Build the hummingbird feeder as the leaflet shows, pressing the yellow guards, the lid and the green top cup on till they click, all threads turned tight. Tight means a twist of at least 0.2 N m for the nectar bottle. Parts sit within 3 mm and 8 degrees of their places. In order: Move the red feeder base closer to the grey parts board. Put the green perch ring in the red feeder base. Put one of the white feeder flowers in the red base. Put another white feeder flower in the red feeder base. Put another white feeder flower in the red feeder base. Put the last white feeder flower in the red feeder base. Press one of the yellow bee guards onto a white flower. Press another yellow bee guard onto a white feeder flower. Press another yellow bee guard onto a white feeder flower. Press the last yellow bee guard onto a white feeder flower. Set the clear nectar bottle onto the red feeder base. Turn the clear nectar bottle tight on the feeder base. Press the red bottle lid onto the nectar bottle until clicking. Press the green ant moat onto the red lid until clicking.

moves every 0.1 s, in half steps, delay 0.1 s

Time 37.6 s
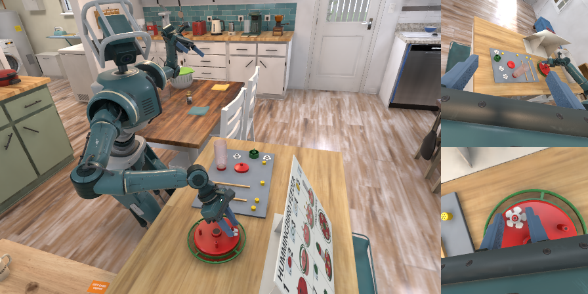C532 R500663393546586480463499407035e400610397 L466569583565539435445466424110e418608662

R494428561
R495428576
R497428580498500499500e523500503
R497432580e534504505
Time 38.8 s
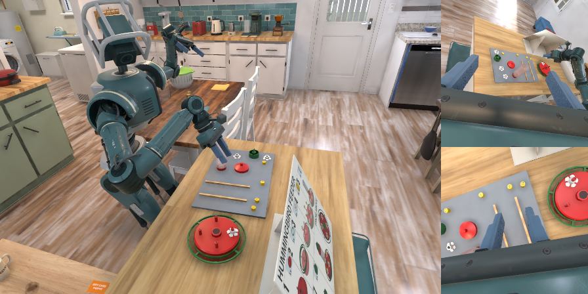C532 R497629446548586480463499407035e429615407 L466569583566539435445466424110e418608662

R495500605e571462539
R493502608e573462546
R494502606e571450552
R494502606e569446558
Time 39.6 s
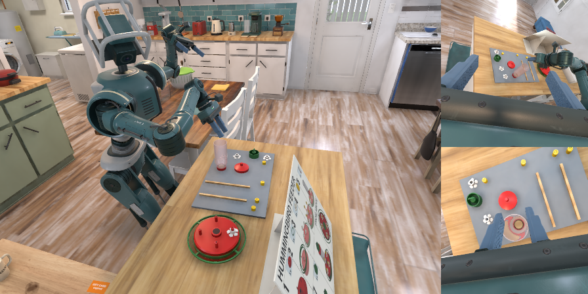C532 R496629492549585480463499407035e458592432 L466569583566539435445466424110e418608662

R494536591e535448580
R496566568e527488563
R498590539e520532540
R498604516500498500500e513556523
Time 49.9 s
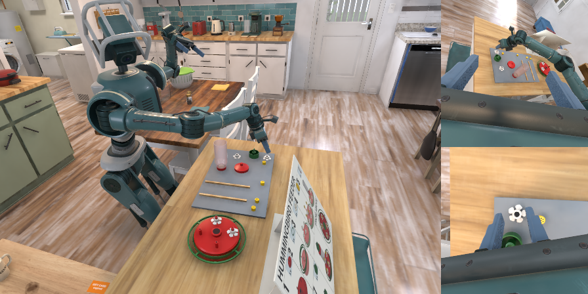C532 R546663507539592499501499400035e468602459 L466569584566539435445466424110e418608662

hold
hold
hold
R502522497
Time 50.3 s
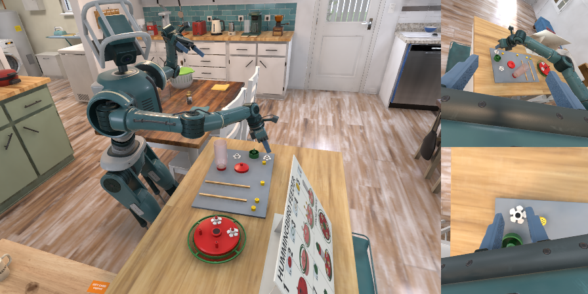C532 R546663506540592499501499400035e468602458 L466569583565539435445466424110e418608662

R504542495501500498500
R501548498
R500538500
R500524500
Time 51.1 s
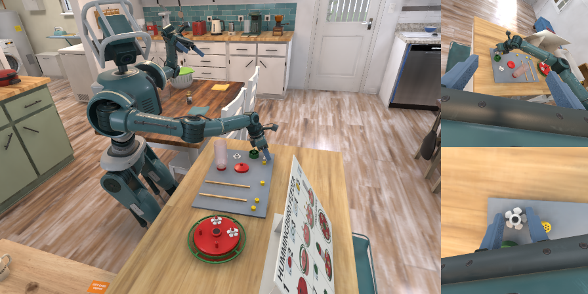C532 R547673506540592499501499400031e468608459 L466569583565539435445466424110e418608662

hold
hold
hold
hold
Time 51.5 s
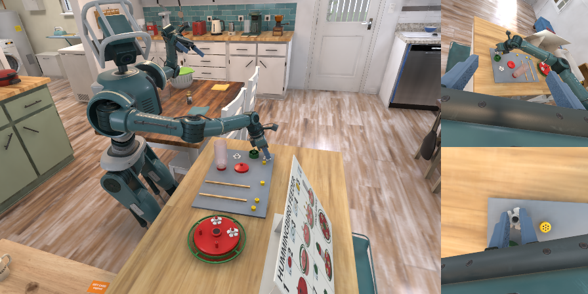C532 R547673506540592499501499400016e468608459 L466569583565539435445466424110e418608662

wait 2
R498474499
R493450492500502500500
R475450463500504500500
R454470432500506500500e480468414
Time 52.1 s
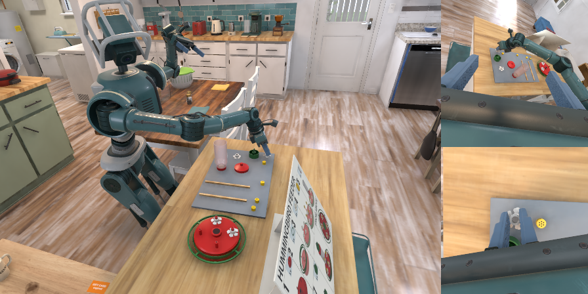C532 R545665503540591499500499400016e467603454 L466569584565539435445466424110e418608662

R442484415500508500500
R438490413500508500500
R437494411499508502500
R438494410500508503500
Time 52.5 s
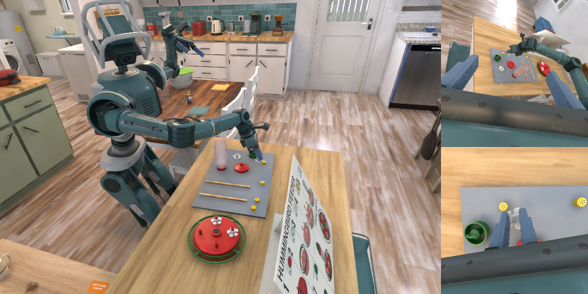C532 R532662485541591497494499400016e458599433 L466569583565539435445466424110e418608662

R436494409500508500500
R436494409500508500500
R437494411499510502500
R438494413500510503500
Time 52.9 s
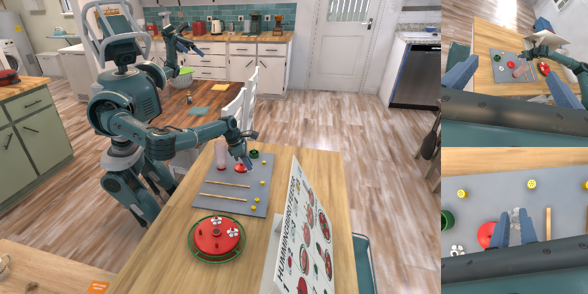C532 R519661466541591494488499401016e445598416 L466569583565539435445466424110e418608662

R440494411500508500500e421492439
R440494411500508500500e417490444
R438494413500508500500e413494449
R438494413499508502500
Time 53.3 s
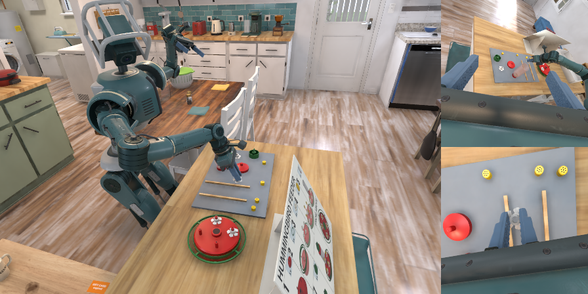C532 R506660447541591492482499402016e427596403 L466569583565539435445466424110e418608662

R440492411499508502500
R440494414500508500500
R440492411500508500500
R440494411500508500500
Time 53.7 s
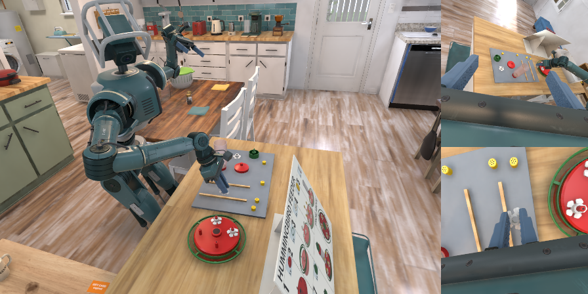C532 R492658428540591489476499403016e406597396 L466569583565539435445466424110e418609662

R440494414500508500500
R440494414500510500500
R441492412500508500500
R441494412499508502500
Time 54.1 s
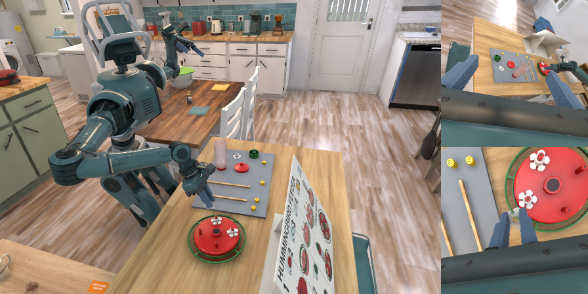C532 R479656409540591487471499404016e386598395 L466569583565539435445466424110e418609662

R442494415499508502500e422508513
R448494423500508500500e435512513
R468496453
R489500484
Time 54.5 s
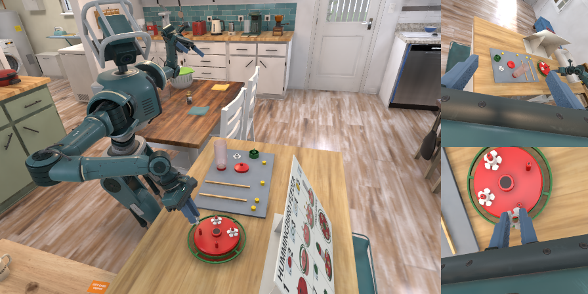C532 R469655394539591486466500406016e372599398 L465569583565539435445466424110e418608662

hold
hold
R519506495
R537512488
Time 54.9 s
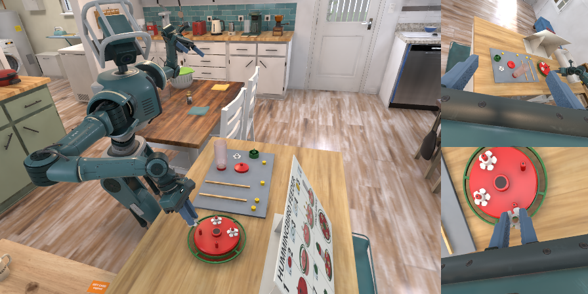C532 R470656394539591485466499406016e374599397 L465569583566539435445466424110e418608662

R533518490
R516522495
R504522498
R500522500
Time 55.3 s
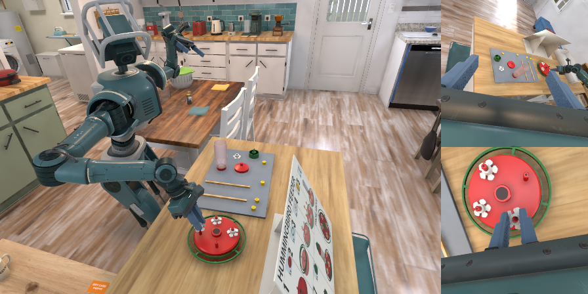C532 R474660392538591485466499406016e379599396 L466569583565539435445466424110e418608662

R500522500
R500522500
R500522500
R500520500
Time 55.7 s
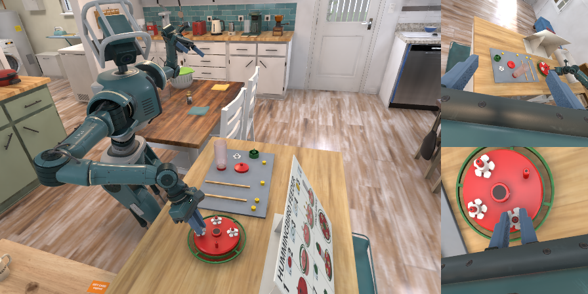C532 R474665392539591485466499406016e380599396 L466569583565539435445466424110e418608662

R500512500
hold
hold
R499500502500500500515
hold
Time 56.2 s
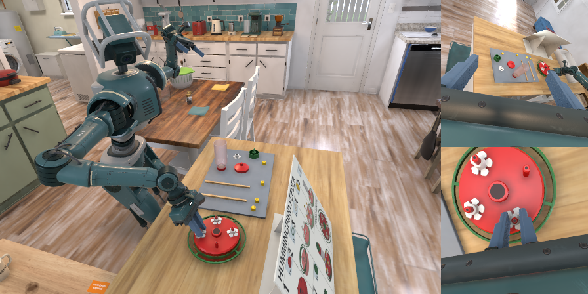C532 R474666392538591485466499406016e380599396 L466569583565539435445466424110e418608662

R500500500
hold
R500496500
R500470500
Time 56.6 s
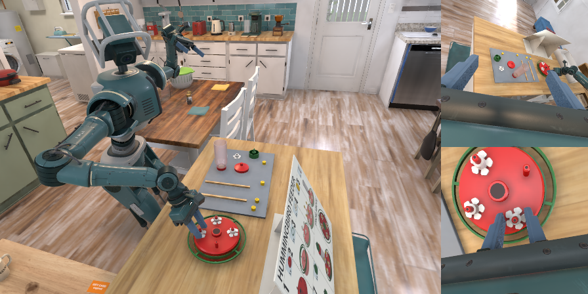C532 R474666392538591485466499406031e380599396 L466569583565539435445466424110e418608662

R502438501500500500504
R500410507
R496398515
R493408542
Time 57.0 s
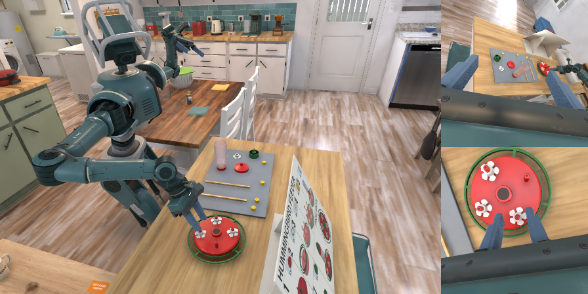C532 R474652393539591485466499406035e378598396 L466569583565539435445466424110e418608662

R490426573498498499500
R487442593498496499500
R486452600
R485458605500498500500
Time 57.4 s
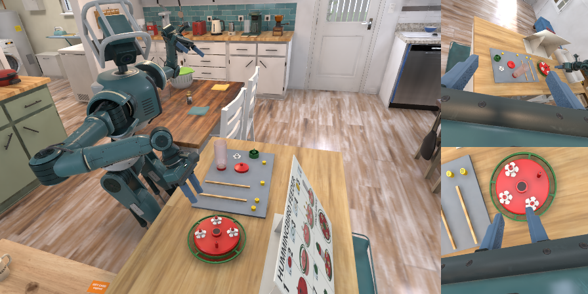C532 R472636409540591485467499405035e379598396 L466569583565539435445466424110e418608662

R489462607500496500500
R495466609
R503474611500498500500
R515484609500498500500e604472506
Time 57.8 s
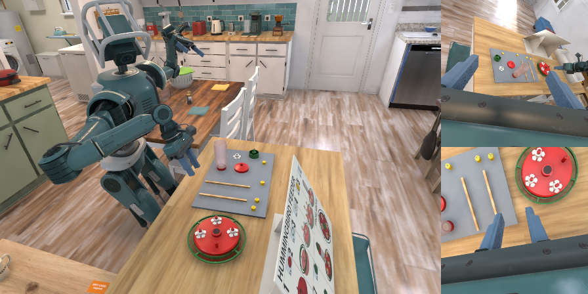C532 R470628432540590486469499405035e393595395 L466569583566539435445466424110e418608662

R522492610500496500500e613464513
R529496607501496498500e619462528
R531500607501496498500e622466541
R535500610
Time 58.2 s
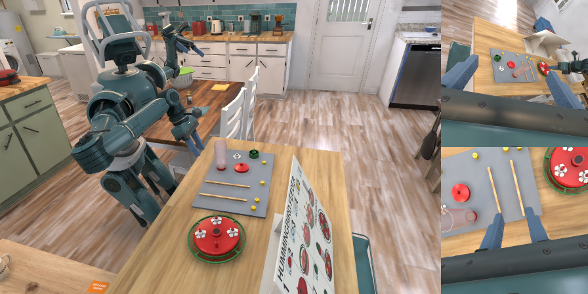C532 R476627455542590486471499404035e418587400 L466569583566539435445466424110e418608662

R533500608500496500500
R533500608
R533500608501496498500e598474580
R533500608
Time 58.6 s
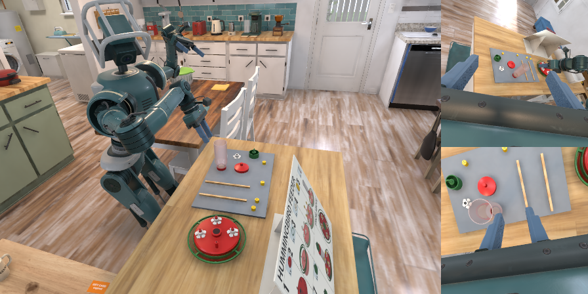C532 R483627479542590487473498404035e442582416 L466569583566539435445466424110e418608662

R533498608500496497500
R534500607
R537508606501496498500
R544530591501496498500
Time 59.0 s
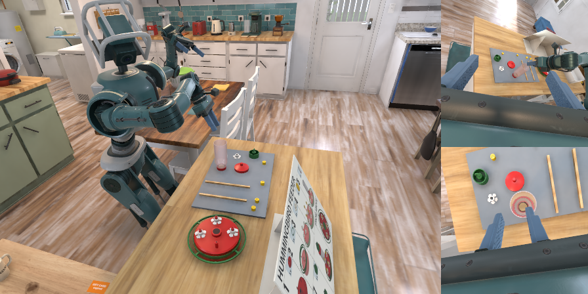C532 R490627502543589487475498403035e458579437 L466569583566539435445466424110e418608662

R551554572501496498500
R552580537501496498500
R551594509501496498500e513548513
R549602492500496497500e507550500
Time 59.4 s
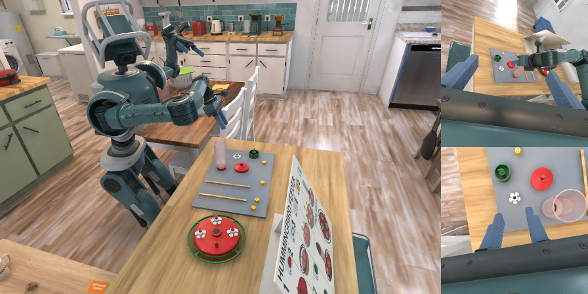C532 R501640514544589488477498403035e464587447 L466569584566539435445466424110e418608662

R545600487500496497500e504550498
R541592486501496498500e500548493
R534574485
R520542490501498498500
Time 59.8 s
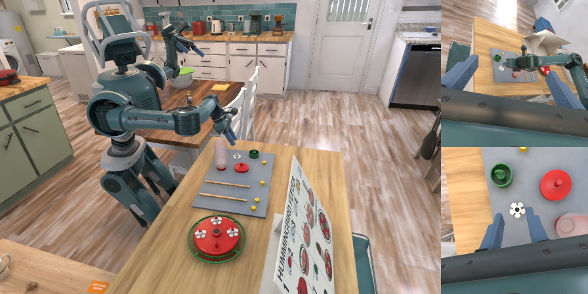C532 R510660512545588489479498402035e465597447 L466569583565539435445466424110e418608662

hold
hold
hold
R500522500498500499500
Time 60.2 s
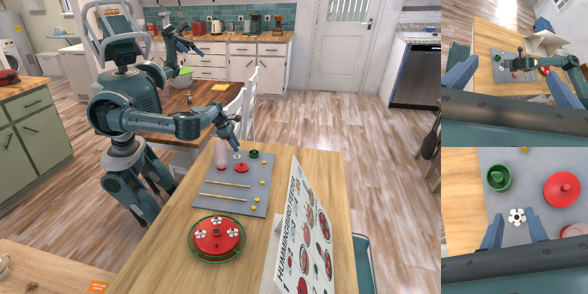C532 R512663511546588490480499402035e465598447 L466569583565539435445466424110e418608662

R500542500500500497500
R499548502
R502538501
R500522500
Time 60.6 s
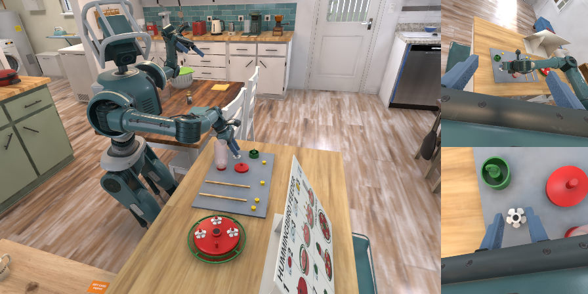C532 R512671512547588489480499402035e465603448 L466569583565539435445466424110e418608662

R500508500
hold
R500500500500500500464
hold
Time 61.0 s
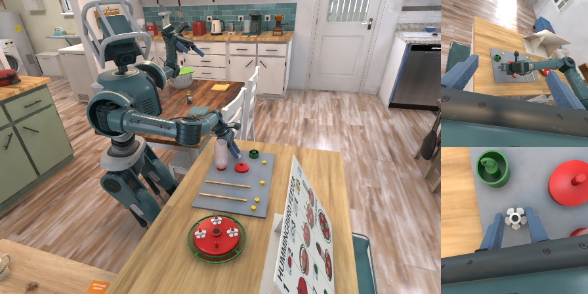C532 R512673512547587489480499402035e465604448 L466569583565539435445466424110e418608662

hold
hold
hold
hold
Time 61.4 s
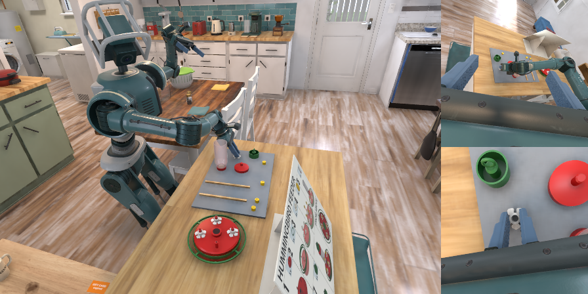C532 R512673512547587489480499402016e465604448 L466569583565539435445466424110e418608662

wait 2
R500472500
R504442498
R528428493498506499500
R555430484498514499500e502460507
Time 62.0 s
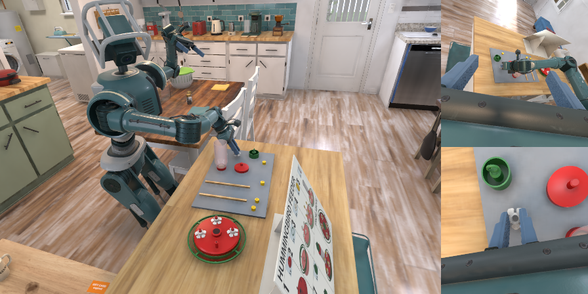C532 R513665511547587489480499402016e465599447 L466569583565539435445466424110e418608662

R573446467500520500500e503466510
R571466446500524500500e498484496
R539484419500526500500e489496469
R505492398500524497500e476494439
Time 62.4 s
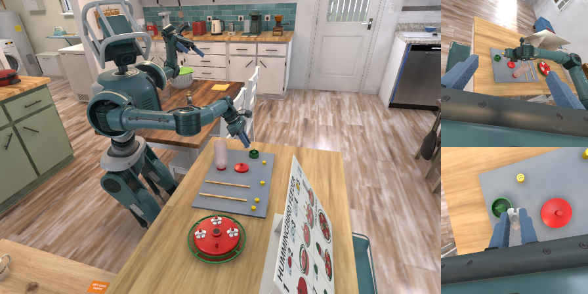C532 R526655502545587482465498406016e465594446 L466569584565539435445466424110e418608662

R484498389500522497500e465492423
R478500390500522500500
R477502389499524502500
R477500389500524500500
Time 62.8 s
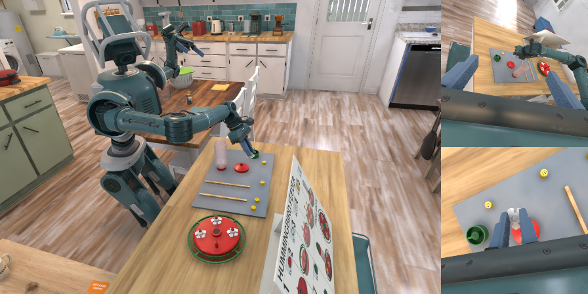C532 R523654479542587475450499414016e457594430 L466569583565539435445466424110e418609662

R477500392500522500500
R479500393500522500500
R478500390500522500500
R477500389500522500500e448498450
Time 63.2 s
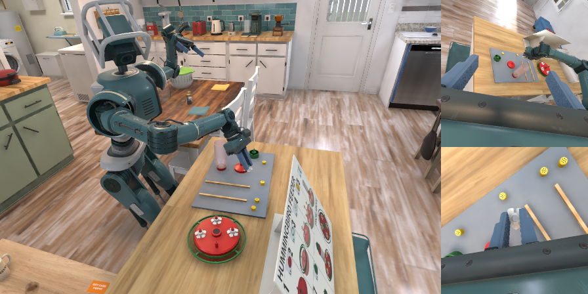C532 R518654456538587468436500423016e446594417 L466569583565539435445466424110e418608662

R477500392500522500500e447494454
R477500392500522500500
R474500392500522500500
R467500395500524500500
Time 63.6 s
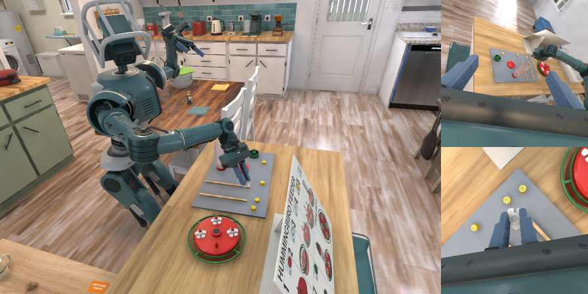C532 R513654432532587463424500435016e434594407 L466569583565539435445466424110e418609662

R459500398498524499500
R451502400497522500500
R444502405499522502500
R438500407500522500500
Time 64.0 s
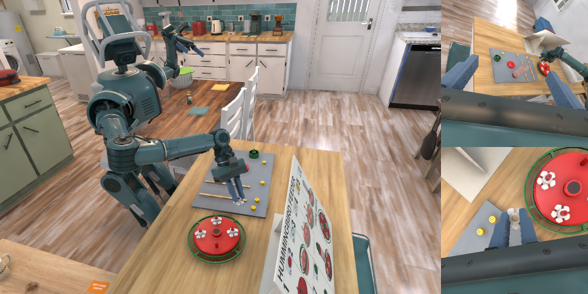C532 R503655410525587457414499448016e421595401 L466569583565539435445466424110e418609662

R434500409500522500500
R436500413500522500500
R444502422500520500500
R456502439500516500500
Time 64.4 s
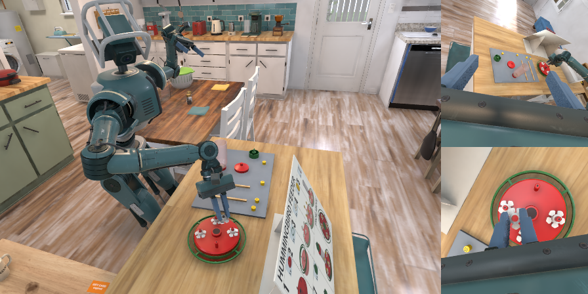C532 R489655391518587454407500463016e406597396 L466569583565539435445466424110e418609662

R472502464500510500500
hold
hold
hold
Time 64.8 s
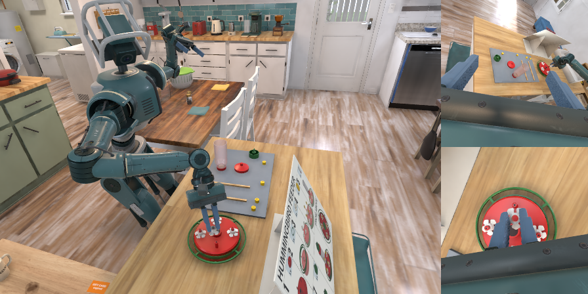C532 R484655385516587453405500468016e403597396 L466569583565539435445466424110e418609662

hold
R507504480
R512510464
R511518468
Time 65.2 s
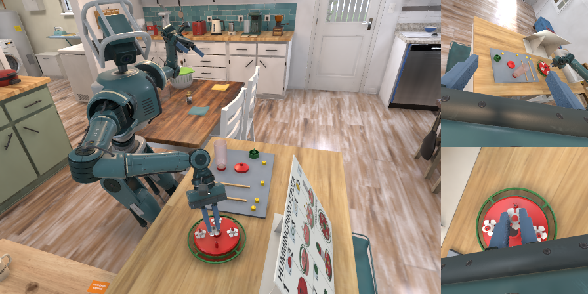C532 R485656382516587453405500468016e403597396 L466569583565539435445466424110e418609662

R506522482
R502524494
R500524500e506498499
R499522502e507498500
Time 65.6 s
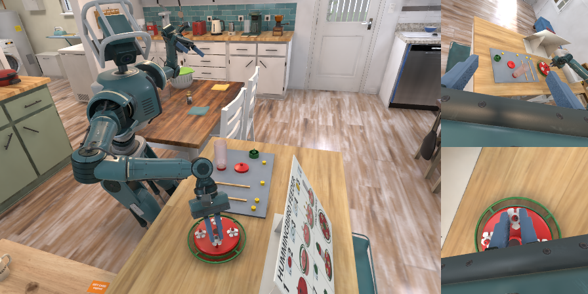C532 R486660379516587453405500468016e405598396 L466569583565539435445466424110e418609662

R500522500e506500499
R500522500
R500520500
R500514500
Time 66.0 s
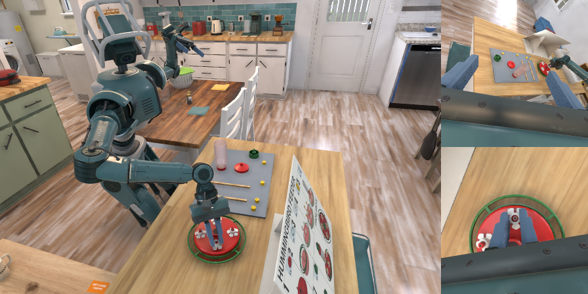C532 R486665379516587453405500468016e406598396 L466569583565539435445466424110e418609662

hold
R500500500
hold
R500500500500500500515
hold
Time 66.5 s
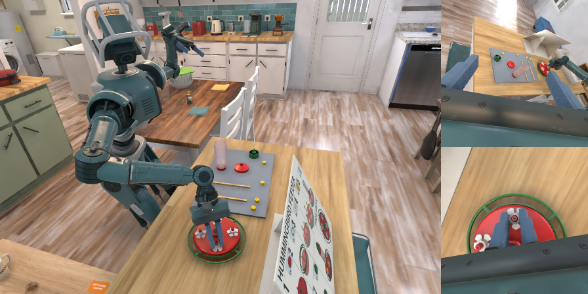C532 R486666379516587453405500468016e406598396 L466569583565539435445466424110e418609662

hold
hold
R500496500
R502474504
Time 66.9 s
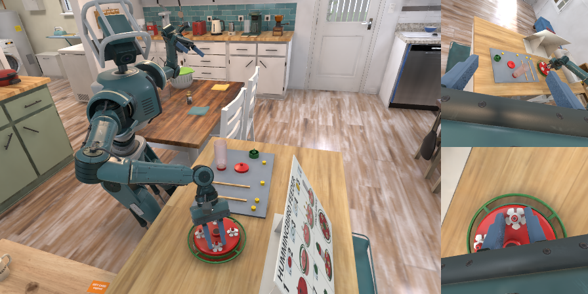C532 R486666379516587453405500468031e406598396 L466569583565539435445466424110e418609662

R507454513500496500500
R526462542500484500500
R544486574499470502500
R556500591500464500500
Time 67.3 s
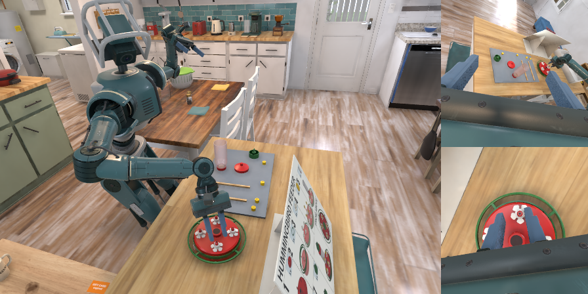C532 R490659385519587454408500461031e408597397 L465569583566539435445466424110e418609662

R558504595500464500500e550494513 Le500498500
R557506596500464500500e555492517
R558504595500464500500
R556506595500464500500
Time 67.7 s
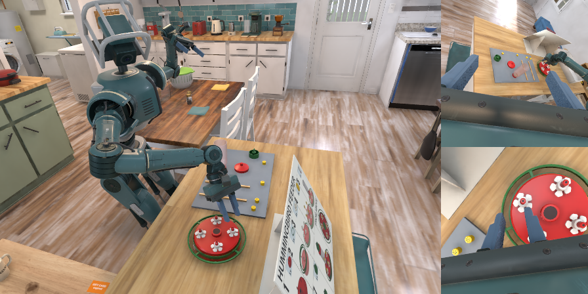C532 R503660405531587461422499438031e419596400 L466569583565539435445466424110e418608662

R557506596500464500500
R557506596500464500500
R557506594500464500500
R556506595500464500500e558496537
